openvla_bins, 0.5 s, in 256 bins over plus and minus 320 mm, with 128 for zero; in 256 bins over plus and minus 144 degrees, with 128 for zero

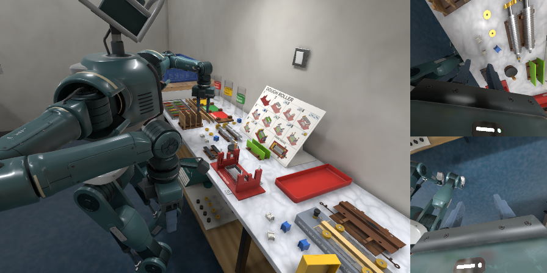R -92 186 526, -4 87 49, 41 46 -79, 66. L -11 -139 1137, -4 88 48, 97 14 -18, 36. Base. Camera 597, 4 -88 -48

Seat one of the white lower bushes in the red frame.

128 128 128 128 128 128 153 128 128 128 128 128 128 84 133 122 129
